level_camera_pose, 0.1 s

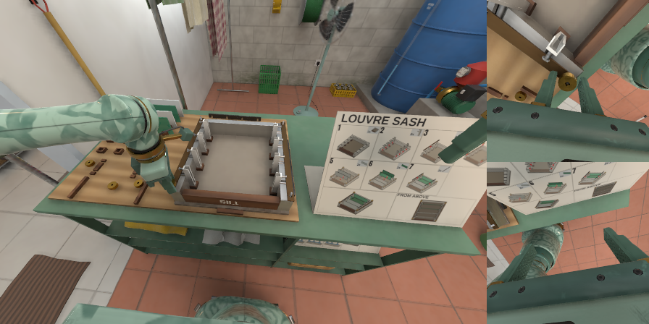R 388 188 168, 1 100 -1, 99 -1 -10, 110. L -201 378 243, 0 100 0, 37 0 -93, 35. Base. Head 5 50. Camera 1246, 0 77 64, 100 0 0
R597547292501600499599499490110 L450595311500600500537500407035 B500500500 E500500

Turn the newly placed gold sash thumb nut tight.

L450594311500600499576499435035
